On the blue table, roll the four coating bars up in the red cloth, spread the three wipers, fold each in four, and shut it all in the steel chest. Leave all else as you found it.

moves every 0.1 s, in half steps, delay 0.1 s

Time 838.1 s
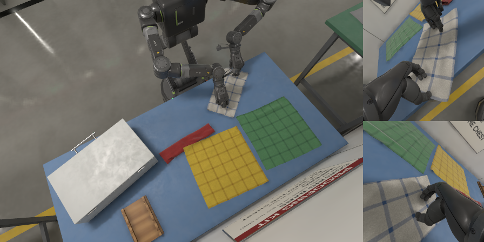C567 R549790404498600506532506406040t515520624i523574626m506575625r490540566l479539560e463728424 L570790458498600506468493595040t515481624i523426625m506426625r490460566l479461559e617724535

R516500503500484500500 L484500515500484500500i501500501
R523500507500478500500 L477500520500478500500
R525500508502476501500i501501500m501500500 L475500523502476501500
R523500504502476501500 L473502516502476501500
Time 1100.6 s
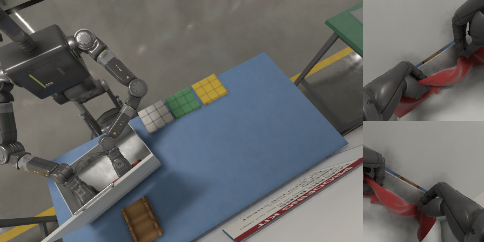C567 R387768262527596489559474424000t517540625i523550626m506549627r490543556l478542551e283728311 L414773286505596472443526578000t517463625i524449626m507451626r490457556l478458551e433726390

R498520506 L499518504
R497518503 L497516503e495502496
R496518505 L496516505
R496518507 L495514506
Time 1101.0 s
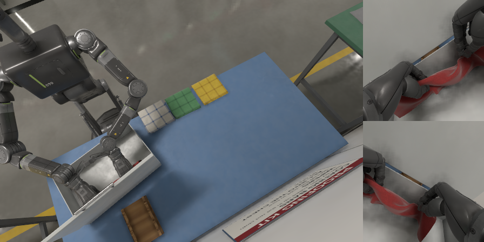C567 R387772263527596489559474424000t517540625i523550626m506549627r490543556l478542551e283730312 L414777286505596472443526578000t517463625i524449626m507451626r490457556l478458551e432727390

R494516510 L494514510
R492514512 L492512512
R490512512 L490510515
R488514514 L487510515
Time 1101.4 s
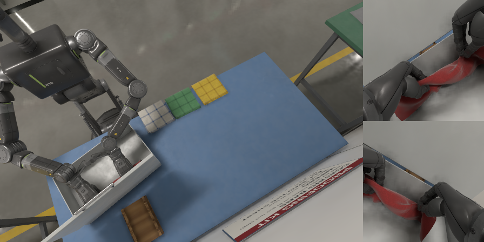C567 R385776265527596489559474424000t517540625i523550626m506549627r490543556l478542551e282732313 L412781288505596472443526578000t517463625i524449626m507451626r490457556l478458551e432729391

R487512515 L487510515
R487510515 L487508515
R487508515 L488506516
R488508516 L488506516502500501500
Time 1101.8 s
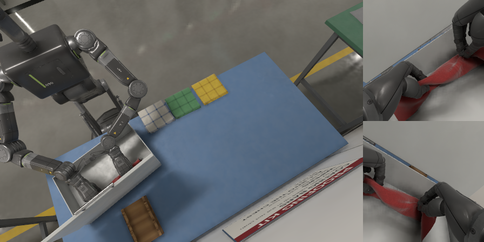C567 R383779267527596489559474424000t517540625i523550626m506549627r490543556l478542551e279734315 L410783290505596472443526578000t517463625i524449626m507451626r490457556l478458551e431731393

R488506516 L488508516
R487506515502500501500 L487508518
R487504515 L487508518503500500500
R490506515502500501500 L488510516m497517490
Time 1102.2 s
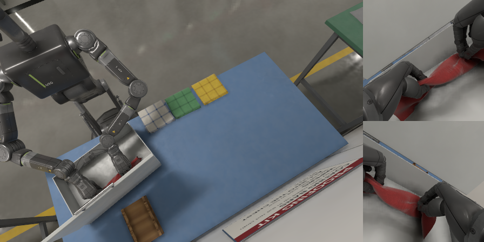C567 R380780270527596490559475424000t517540625i523550626m506549627r490543556l478542551e276736316 L407784293505596472443525578000t517464625i524449626m507451625r490457556l478458551e431733394

R494504510 L492508512
R498500506
hold
hold
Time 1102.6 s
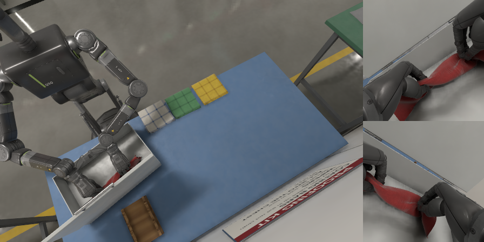C567 R379781271527596490560476423000t517540625i523550626m506549627r490543556l478542551e275736316 L406784294505596473443525578000t516464625i524450626m506451625r490457556l478458551e431733394

hold
hold
hold
R504494495502500501500 L504502501505500504500
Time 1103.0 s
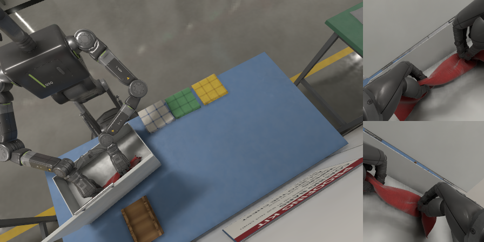C567 R379781271527596490560476423000t517540625i523550626m506549627r490543556l478542551e275736316 L406784294505596473443525578000t516464625i524450626m506451625r490457556l478458551e431733394

R509492489505500504500 L507498498506500505500
R513492488506500505500 L509494492508500507500
R513496488506500505500 L511492491506500508500
R512498489506500505500 L511492491505500507500e502484489
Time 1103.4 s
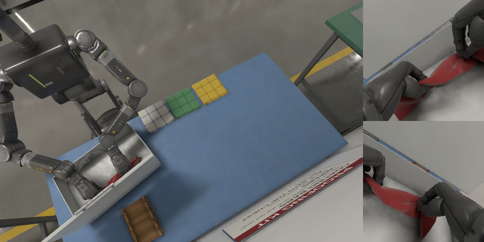C567 R382780269524597494560480423000t517540625i523550626m506549627r490543556l478542551e279734314 L408784293501597477442519579000t516464625i524450626m506452626r490457556l478458551e431731393

R511500491506500505500 L509494492506500505500e502484489
R509502492506500505500 L508494491506500505500e499488486
R506504490506500505500 L508496491506500505500e496492489
R508502491506500505500 L509498489506500505500e496492489
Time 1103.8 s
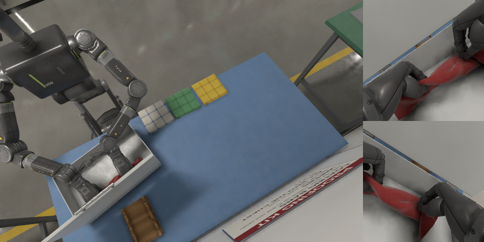C567 R383781267520598498561486422000t517540625i523550626m506549627r490543556l478542551e284732313 L409784291497598482441513580000t516464625i524450626m506452626r490457556l478458551e431729391

R508504491506500505500 L509498489506502505500e496490489
R508508491506500505500 L511498491506500505500e496492489
R508506491506500505500 L509498492506500505500e496492489
R504506495 Le497496492
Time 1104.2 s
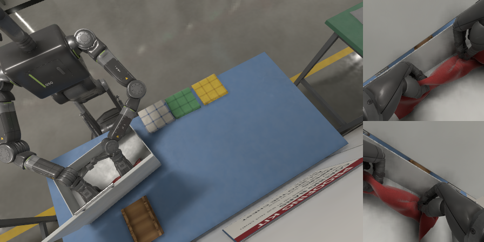C567 R385783265516599503561492421000t517540625i523550626m506549627r490543556l478542551e289730312 L411784289494599486441507580000t516464625i524450626m506452626r490457556l478458551e431727388

L501496498
hold
hold
hold
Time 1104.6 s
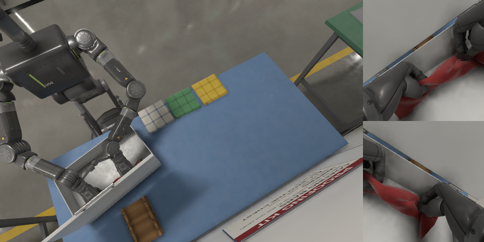C567 R385783264516599503561493421000t517540625i523550626m506549627r490543556l478542551e290729312 L412784288493599487441507581000t516464625i524450626m506452626r490457556l478458551e430727388

hold
R500500503 L499500502i494518492
Rt502527487i497490495m499489492r500499502l500499501 Lt502473488i497511495m499509493r500501502l500501501
Rt500505496i500505499m500506497r500496504l501498505 Lt500494496i499494500m500492498r500501504l501502505
R499500502t499487499i500516500m501518499r500498508 Lt498511499i499482500m500478501r500503507
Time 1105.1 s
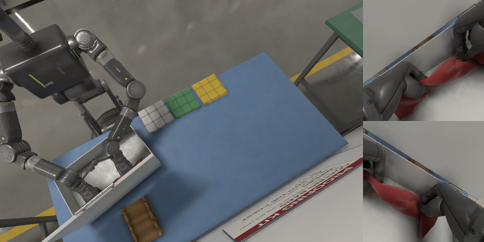C567 R385783265516599503561493421000t516541625i523552626m504549626r490542557l478541551e290730312 L412784288493599487441507581000t517464625i525449626m508451625r490458557l478459551e430727388

Rt499482500i500516501m502520500r500499505l501499507 L499496502t498516500i499481499m499481500r500502507l500502507
Rt499481501i500514500m501516501r500500503 Lt498518501i499483498m499485500
Rt499492500i500506499m500506500r500500502 Lt500509501i499492500m499494500
Ri500501499r500500502l500500501 Lt500502500i500498500m500498500r500500502
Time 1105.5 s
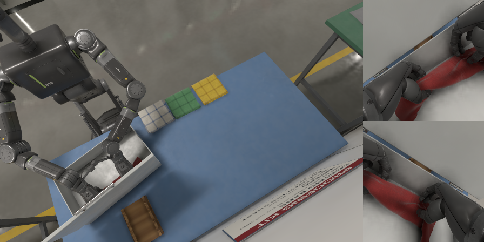C567 R385784265516599503561493421030t515524624i523569626m506569625r490540563l479539559e289730312 L411784288493599487441507581036t515479624i524428624m506429625r490460564l478461559e430727388

Rt500501500r500500502 Lt500498500i500502501
R499496502 L500498503
Lt500495500i500499500m500501500
L499498504t501491499i500501500m500503500r500499498l501499498
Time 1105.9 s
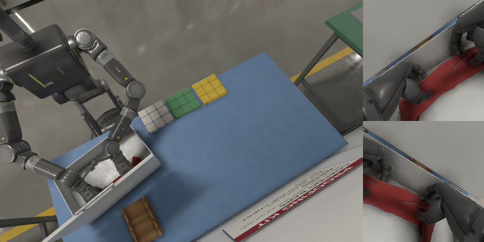C567 R385783265516599503561493421030t515524624i523569625m506569625r490540566l479539559e289730312 L412784288493599487441507581035t515478624i524429626m507428625r490460566l478461559e431727388

R499496504 Lr500500497
Lt500496499r500500497l501499497
L497496503i500502500m500502500r500500497
R497498503m500499500 Ll500500498
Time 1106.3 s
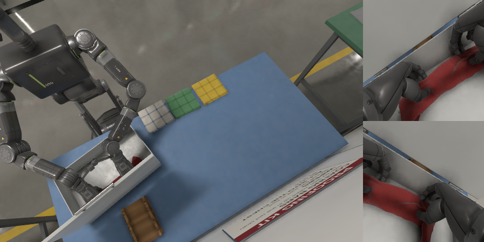C567 R385783265516599503561493421030t515524624i523569625m506570625r490540566l479539559e289730312 L411784289493599487441507581025t516471623i524429625m507431625r490460563l479460556e431727388

R496498505 Lt500501501
Lt500502501l500500501
R499496504t500497500i500503500m500503500 L497496503r500500501
R498488506t500495500i500505500m500505500e497490495 L497488503t500503500i500498500m500498500
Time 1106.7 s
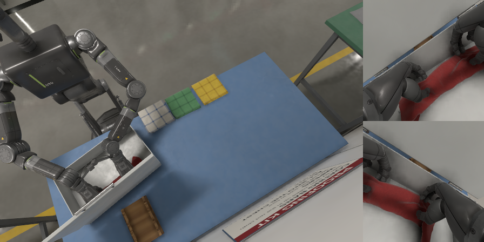C567 R385783265516599503561493421030t515524624i523569625m506569625r490540566l479539559e288730312 L411784289493599487441507581025t515472624i524431625m507433625r490460561l479460556e431727388

R495480506 L498480506t500507500i500495500m500494500r500500502l500500502
R495476506 L498476506t500509500i500494500m500492500r500500502
R495476506 L498476506t500508500i500495500m500493500r500500502l500500502
R498476506 L496474505r500500502
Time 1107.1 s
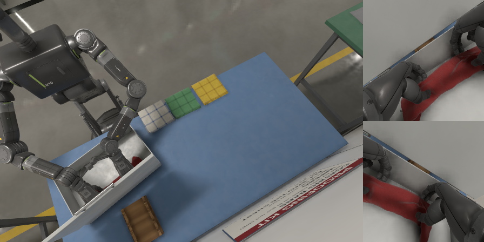C567 R384780266516599503561493421039t515520624i523574625m506574625r490540566l479539559e287728311 L411780289493599487441507581039t515480624i524425625m507426625r490460564l479460558e432726389

R496474507t500497500i500502500m500503500 L498474506t500502500i500499500m500499500
R491468508t500496500i500504500m500504500 L503468515t500503500i500498500m500498500l500501501
R482460508500498500500 L506460526
R478456510 L508454533e532478525
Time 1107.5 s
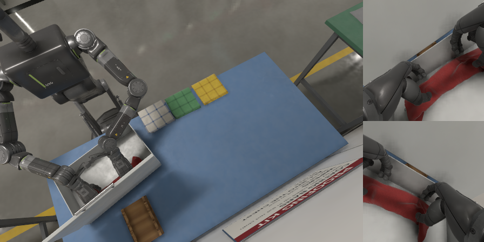C567 R383774267516599503561493421045t515517624i523577625m506577625r490540566l479539559e284726310 L411775291493599487441507581046t515484624i524423625m507423625r490460565l478461559e435724391

R480454511500496500500 L510452535500502500500
R481454510 L510454535
R479454509502498501500 L510456535
R478454510502498501500 L508454533
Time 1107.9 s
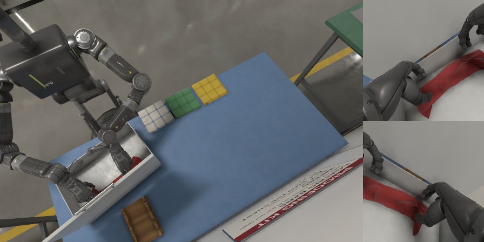C567 R378765269516599503563493423047t515516624i523578625m506578625r490540566l479539559e278723308 L413766298493599486442507581048t515485624i524422625m507422625r490460565l478461560e441719396

R479456509500496500500 L508456533499502502500
R486472507 L504470522
R493486505
hold
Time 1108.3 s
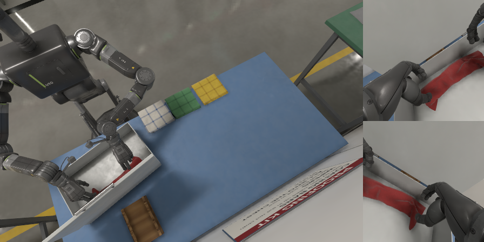C567 R375758270516599504565493424047t515516624i523578625m506578625r490540566l479539559e275721307 L414758303493599486443507582048t515485624i524422625m507422625r490460566l478461560e444717399

hold
L499498502
R499498502
hold
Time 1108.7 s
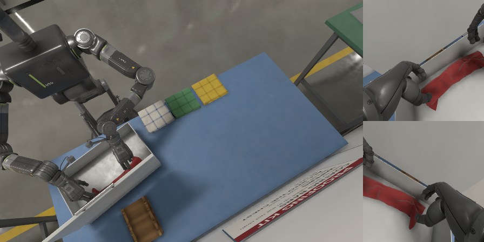C567 R375758270516599504565493424047t515516624i523578625m506578625r490540566l479539559e275721307 L414759303492599486443507582048t515485624i524422625m507422625r490460566l478461560e444717399

R500498503 L502498504
hold
hold
hold
R526494528502500504500 L524490531498504499500t500503500i500496500m500496500
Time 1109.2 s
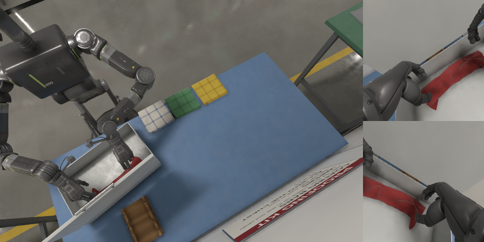C567 R375759270516599504565493424047t515516624i523578625m506578625r490540566l479539559e275721307 L415759303492599486443507582048t515485624i524422625m507422625r490460566l478461560e444717400

R554490554502500507500e555492497 L547480562495510496500e542480573
R570486571502500507500 L565474580493514496500
R570484569501500508500 L564474579494514498500
R567488569503500508500 L561474576494514498500
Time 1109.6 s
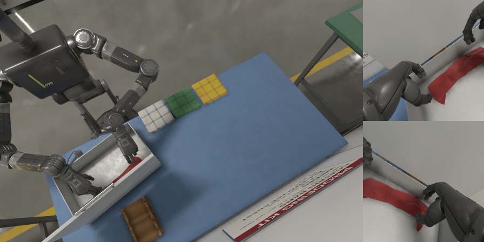C567 R385757280512599506565497424047t515516624i523578625m506578625r490540566l479539559e287720307 L424755315494598483449511585054t515488624i524418625m507418625r490460566l478461560e453713417

R566488565503500508500 L558472574494514498500
R564492563503500508500 L558476574493514496500
R566494562502500507500e578488517 L556480572494514495500t500503500i500498500m500498500
R564502561503500505500 L555482571493512496500i500497500
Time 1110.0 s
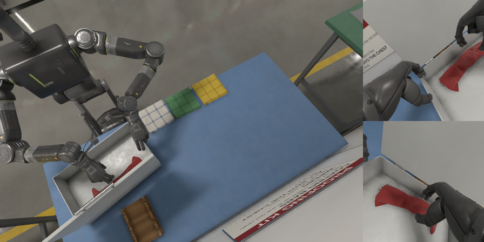C567 R399755294505600508565503424047t515516624i523578625m506578625r490540566l479539559e304719310 L437750330494598479458517589055t515488624i524418625m507418625r490460566l478461560e457706439

R562510559503500505500 L553486570490510496500i500498500
R562514556503500505500 L552492569488508495500
R562518556503500505500 L550494567488508495500
R562520554502500504500e572480536 L552496566490508496500
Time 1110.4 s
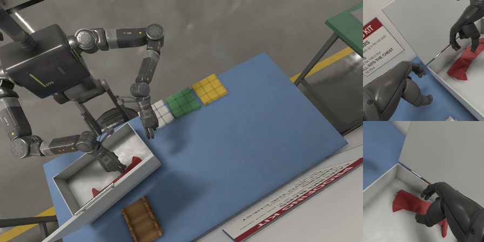C567 R413758306501599510565507424047t515516624i523578625m506578625r490540566l479539559e319718317 L448748344496596473465524590059t515490624i524416625m507416625r490460566l478461560e455699459

R562520554502500504500e569462533 L552496566490508496500
R556520548502500504500e566456533 L549496563490508496500
R550524543503500505500e565464541 L541498559490508496500
R538526533e551482539 L535498551490508496500
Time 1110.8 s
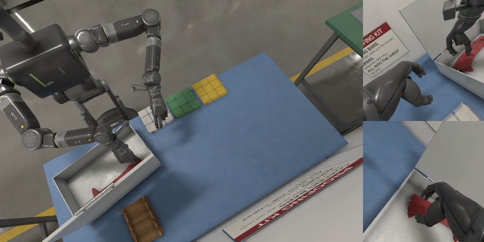C567 R426763316497599512564511424047t515516624i523578625m506578625r490540566l479539559e333711324 L459748357496594466471532590059t515490624i524416625m507416625r490460566l478461560e451690472

R526526522 L527500542490506496500
R514528515501500498500 L521500534491504498500
R508530509 L515502529494504498500
R505528507502500501500 L512502526494504498500
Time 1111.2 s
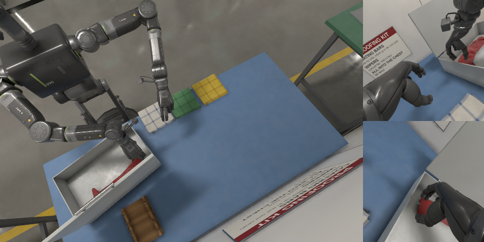C567 R431769321496599513564513424047t515516624i523578625m506578625r490540566l479539559e337712330 L466748365496591459475538589059t515490624i524416625m507416625r490460566l478461560e448686478

R505526507 L510502525494504498500
R503524508 L510500519494504498500
L504498511
R499502502
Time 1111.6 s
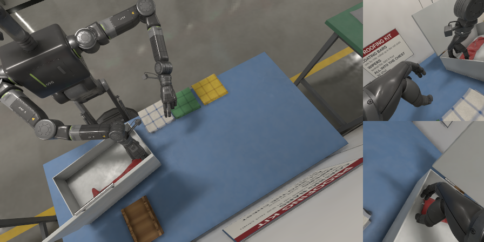C567 R432775322495599514564514424047t515516624i523578625m506578625r490540566l479539559e339714333 L469749370497590456478542588059t515490624i524416625m507416625r490460566l478461560e446687481

hold
hold
hold
hold
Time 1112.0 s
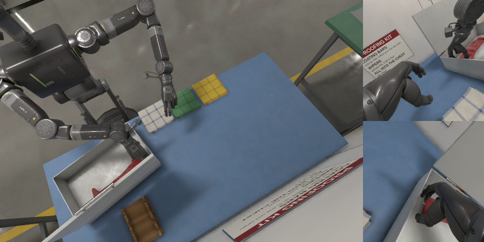C567 R433775322495599514564514424047t515516624i523578625m506578625r490540566l479539559e339714333 L469749370497590456478542588059t515490624i524416625m507416625r490460566l478461560e446687481

hold
L494494495
L492494493
hold
hold
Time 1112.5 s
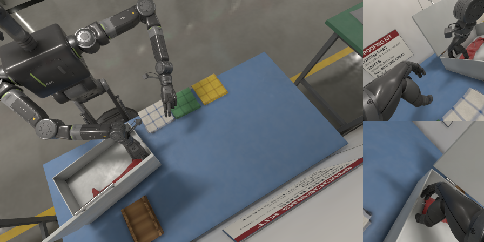C567 R433775322495599514564514424047t515516624i523578625m506578625r490540566l479539559e339714333 L468749369496590456478542588059t515490624i524416625m507416625r490460566l478461560e446687481

hold
R496514502
R494532500
R494542500
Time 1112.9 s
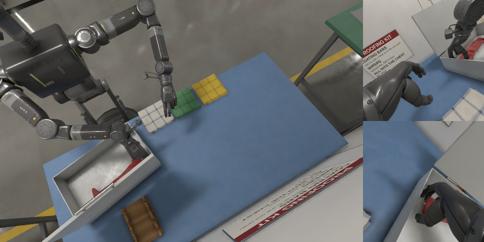C567 R432778322495599514564514424047t515516624i523578625m506578625r490540566l479539559e339716334 L468749369496590456478542588059t515490624i524416625m507416625r490460566l478461560e446687481

R496538499
R494532500
R494522500
R496518499
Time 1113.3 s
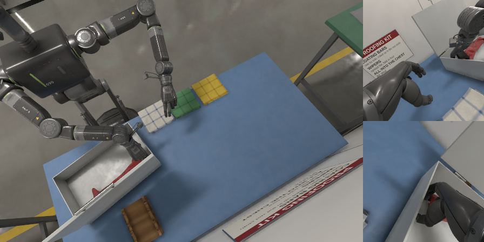C567 R432785322495599514564514424047t515516624i523578625m506578625r490540566l479539559e340719336 L468749369496590456478542588059t515490624i524416625m507416625r490460566l478461560e446687481

R496516499
R493510496500498500500
R488502492
R487498491500496500500
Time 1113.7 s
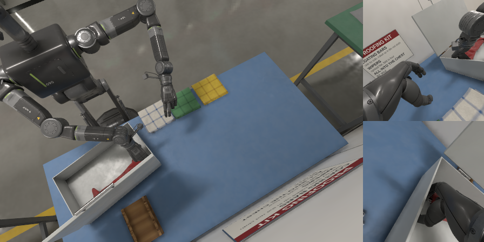C567 R431788321495599514565514425047t515516624i523578625m506578625r490540566l479539559e339720336 L468749369496590456478542588059t515490624i524416625m507416625r490460566l478461560e446687481

R485498490499496502500
R486498488
R486496488499498502500
R488496492499496502500
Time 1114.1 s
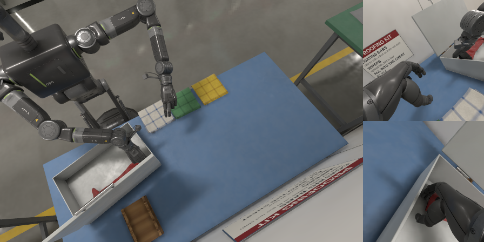C567 R429788319493599513566514426047t515516624i523578625m506578625r490540566l479539559e337720334 L468749369496590456478542588059t515490624i524416625m507416625r490460566l478461560e446687481

R488498492
R488498492499498502500
R489498491499498502500
R491498492499496502500e500492494
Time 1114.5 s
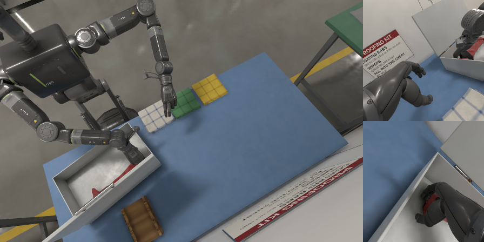C567 R427788317492599512568514428047t515516624i523578625m506578625r490540566l479539559e336721332 L468749369496590456478542588059t515490624i524416625m507416625r490460566l478461560e446687481

R490498494499496502500m500501500
R488498492499498502500
R488498492499498502500
hold
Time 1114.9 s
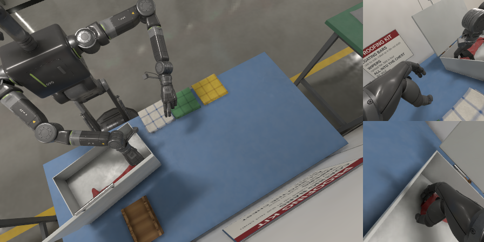C567 R425788315490599511569514429048t515516624i523578625m506579625r490540566l479539559e334720330 L468749369496590456478542588059t515490624i524416625m507416625r490460566l478461560e446687481

hold
Rm500499500
hold
hold
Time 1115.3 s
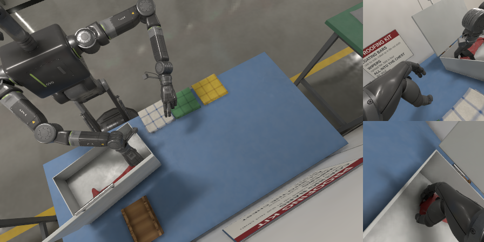C567 R425788315490599511569514429048t515516624i523578625m506579625r490540566l479539559e334720330 L468749369496590456478542588059t515490624i524416625m507416625r490460566l478461560e446687481

R500498506
R505498512
R508496515
R505496515
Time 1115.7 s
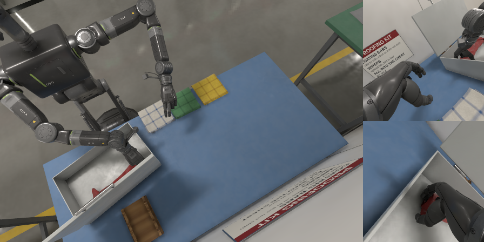C567 R426788317490599511569514429048t515516624i523578625m506579625r490540566l479539559e336720332 L468749369497590456478542588059t515490624i524416625m507416625r490460566l478461560e446687481

R497498516
R490498518
R485498508
R487498500
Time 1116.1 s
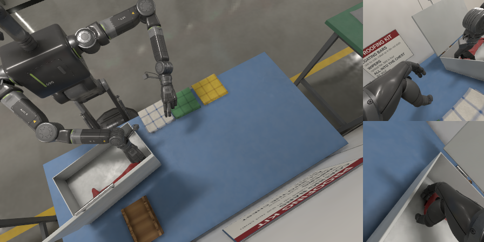C567 R425788320490599511569514429048t515516624i523578625m506578625r490540566l479539559e334720331 L468749369496590456478542588059t515490624i524416625m507416625r490460566l478461560e446687481

R490498494
R491498495
R490498494
R490498494
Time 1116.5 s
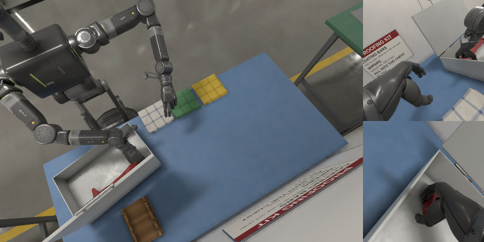C567 R424788318490599511569514429048t515516624i523578625m506578625r490540566l479539559e333721329 L468749369496590456478542588059t515490624i524416625m507416625r490460566l478461560e446687481

R488498492
R490498494
hold
hold
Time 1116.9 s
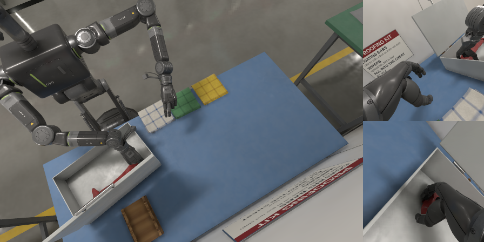C567 R423788317490599511569514429048t515516624i523578625m506578625r490540566l479539559e331721328 L468749369497590456478542588059t515490624i524416625m507416625r490460566l478461560e446687481

hold
hold
hold
R496498499
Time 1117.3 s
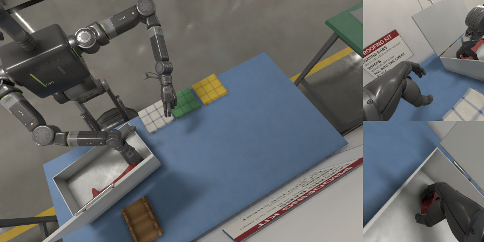C567 R423788317490599511569514429048t515516624i523578625m506578625r490540566l479539559e331721328 L468749369496590456478542588059t515490624i524416625m507416625r490460566l478461560e446687481

hold
hold
hold
R502496504
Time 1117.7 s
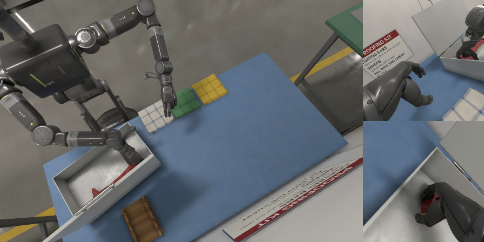C567 R422788317490599511569514429048t515516624i523578625m506578625r490540566l479539559e331721328 L468749369496590456478542588059t515490624i524416625m507416625r490460566l478461560e446687481

R508496509500502500500
R514496512
R514496512501502498500
R512492513500502497500
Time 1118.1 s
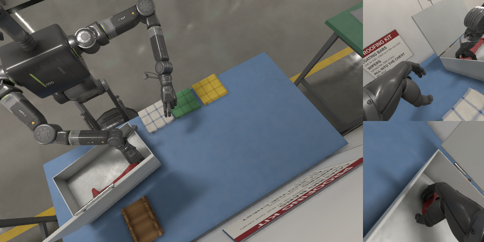C567 R425788319491599511569515429048t515516624i523578625m506578625r490540566l479539559e334721330 L468749369496590456478542588059t515490624i524416625m507416625r490460566l478461560e446687481

R509486511500502497500
R506476508500502497500
R503468505
R499458504501504496500
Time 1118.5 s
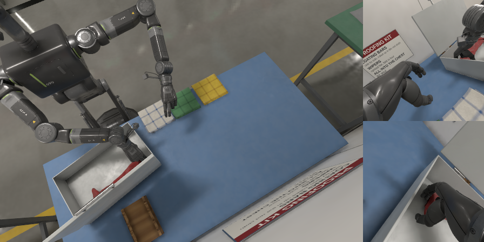C567 R427784321492599511568513427048t515516624i523578625m506578625r490540566l479539559e335719330 L468749369496590456478542588059t515490624i524416625m507416625r490460566l478461560e446687481

R497448503500504494500e494476482
R493438502498504493500e490472475
R490430502497502492500e482472472
R487422502496502489500e479474469
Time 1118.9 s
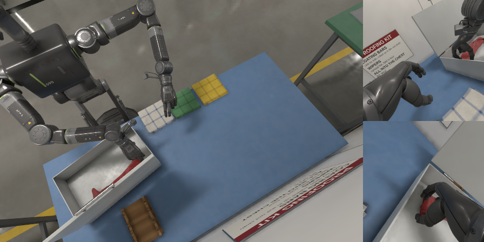C567 R427772321498599510566509426048t515516624i523578625m506578625r490540566l479539559e332714325 L468749369496590456478542588059t515490624i524416625m507416625r490460566l478461560e446687481

R486418504494504489500e479470472
R486416504494504489500e484468476
R489420504495504490500e487460478
R492448503498502493500e492470485
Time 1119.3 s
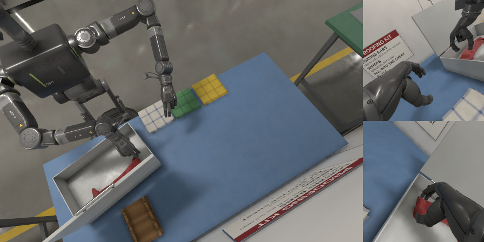C567 R425756322506600506565501424048t515516624i523578625m506578625r490540566l479539559e327708319 L468749369496590456478542588059t515490624i524416625m507416625r490460566l478461560e446687481

R494478500e500484494
hold
hold
hold
